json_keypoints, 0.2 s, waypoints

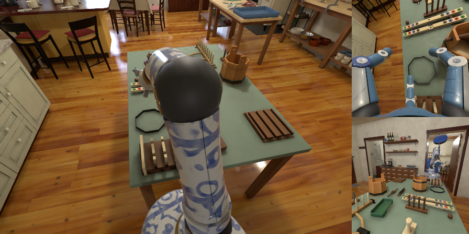R 652 -73 285, 77 -9 -64, -57 -54 -61, 88, tips 0 -52 146, 45 26 146, -45 26 147. Base. Camera 12 114 730, 61 -33 -72, -47 -88 0
{"arm": {"points": [560.3, -62.0, 361.2, 683.2, -43.6, 317.9, 621.2, -102.2, 251.7], "thumb": [0.0, -52.0, 146.5], "index": [45.0, 25.9, 146.3], "middle": [-44.9, 26.0, 146.5]}, "base": [0.0, 0.0, 0.000]}

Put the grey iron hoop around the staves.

{"arm": {"points": [559.9, -62.3, 361.4, 683.0, -43.7, 318.4, 620.7, -102.5, 251.7], "thumb": [0.0, -52.3, 146.5], "index": [45.4, 26.0, 146.3], "middle": [-45.0, 26.0, 146.4]}, "base": [7.5, 16.6, 0.002]}
